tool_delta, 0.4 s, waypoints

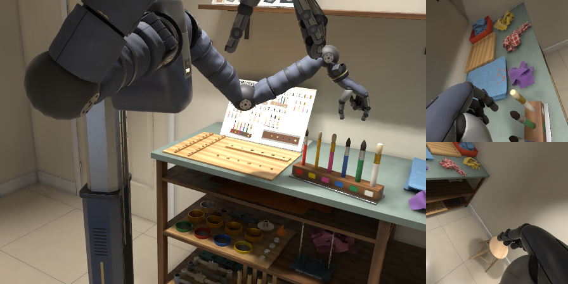R 87 61 599, 0 100 0, 100 0 -9, 96, tips 15 -12 123, 21 106 124, 4 106 125, -13 107 122, -28 104 102. L 488 358 1331, 1 100 0, -99 1 14, 36, tips 15 -12 124, 15 -82 126, 6 -44 75, -9 -40 65, -21 -39 59. Base. Camera 643, 1 33 94, 100 -3 0

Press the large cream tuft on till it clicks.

R500500500 L477558487499500500499t500500500i500500500m500500500r500499499l500500500 B500500500
